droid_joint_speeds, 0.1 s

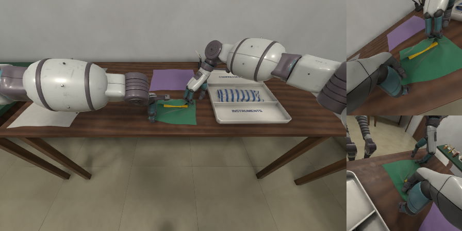R joints 115 34 -93 74 117 -76 -81, 791 -127 824, 5 -11 -99, -43 89 -12, 36, tips 22 30 153, 30 86 155, 5 86 155. L joints 121 46 -105 121 51 -73 88, 666 103 824, -12 -1 -99, -99 -5 12, 25, tips 21 -35 153, 30 -80 155, 6 -81 154. Torso joints 374. Base. Head 0 49. Camera 231 0 1322, 66 0 -75, 0 -100 0

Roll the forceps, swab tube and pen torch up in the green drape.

[-0.01, -0.16, 0.04, -0.25, 0.02, -0.21, -0.31, 0.68, 0.000, 0.000, 0.000, 0.000, 0.000, 0.000, 0.000, 0.000, 0.000, -0.03, -0.08, 0.05, 0.06, -0.02, -0.26, 0.36, 0.78, 0.000, 0.000, 0.000, 0.000, 0.000, 0.000, 0.000, 0.000, 0.000, -0.003, 0.000, 0.000, 0.00, 0.00, 0.00]
